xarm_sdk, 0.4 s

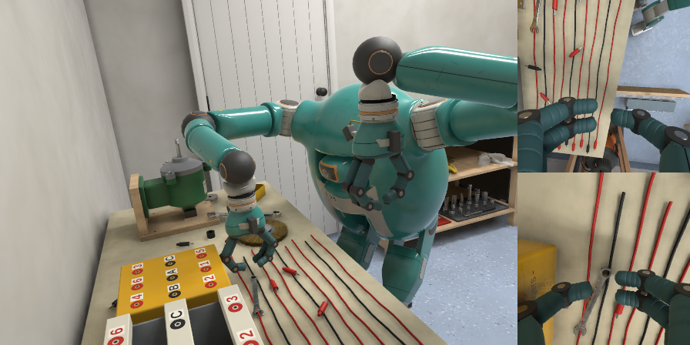R 520 -2 835, 0 0 -100, -96 27 0, 24, tips 0 -21 129, 12 20 130, -12 19 131. L 456 280 1018, 0 0 -100, -92 38 0, 14, tips 0 16 130, 12 -15 131, -12 -15 131. Base. Camera 1000 571 1282, -65 -70 -29, -70 71 -12
right.set_servo_cartesian([520.3, -2.1, 834.8, -179.9, -0.2, -105.9])
right.set_gripper_position(159)
right.move_thumb(0.0, -21.0, 129.5)
right.move_index(11.5, 19.8, 130.4)
right.move_middle(-11.5, 19.5, 130.6)
left.set_servo_cartesian([456.2, 279.7, 1018.4, -179.9, 0.1, -112.5])
left.set_gripper_position(92)
left.move_thumb(0.0, 16.0, 129.8)
left.move_index(11.5, -14.5, 130.8)
left.move_middle(-11.5, -15.0, 130.9)
base.move(0.0, 0.0, 0.0)

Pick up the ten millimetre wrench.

right.set_servo_cartesian([520.7, 0.0, 803.3, -179.9, -0.3, -105.9])
right.set_gripper_position(163)
right.move_thumb(0.0, -20.9, 129.5)
right.move_index(11.5, 20.4, 130.4)
right.move_middle(-11.5, 20.1, 130.7)
left.move_thumb(0.0, 15.5, 129.4)
left.move_index(11.5, -14.9, 130.9)
left.move_middle(-11.5, -14.7, 130.7)
